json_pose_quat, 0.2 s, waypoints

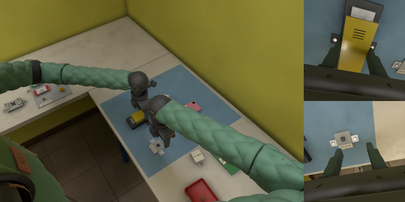R 552 -71 103, 0 0 -100, -25 -97 0, 50. L 633 121 39, 0 -2 -100, -25 -97 2, 52. Camera 201 -411 922, 44 47 -76, 68 -73 -6
{"right": {"position": [0.552, -0.071, 0.103], "rotation": [0.001, 0.992, -0.125, 0.002], "gripper": 0.050}, "left": {"position": [0.633, 0.121, 0.039], "rotation": [0.009, 0.992, -0.126, 0.003], "gripper": 0.052}}

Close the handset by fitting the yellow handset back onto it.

{"right": {"position": [0.553, -0.071, 0.102]}, "left": {"position": [0.633, 0.120, 0.025], "rotation": [0.004, 0.992, -0.126, 0.001], "gripper": 0.042}}
